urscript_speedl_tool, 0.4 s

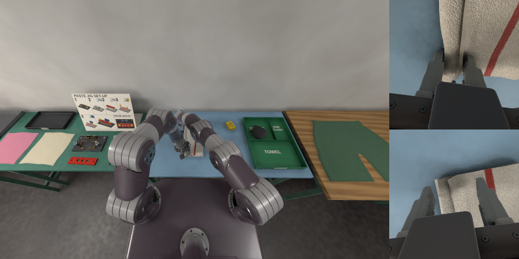R -55 826 604, 15 92 36, 99 -15 -3, 61. L -58 855 382, 22 98 -1, 98 -22 -3, 30. Base. Head 0 56. Camera 873, 0 83 56, 100 0 0

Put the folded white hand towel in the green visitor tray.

speedl(in_tool([-0.022, -0.009, 0.059, -0.04, 0.01, -0.01]), a=5) # right
rq_move(131) # right
speedl(in_tool([0.001, 0.021, 0.004, -0.31, -0.01, 0.00]), a=5) # left
rq_move(225) # left
set_base([0.000, 0.000, 0.000])
set_head([0.00, 0.00])
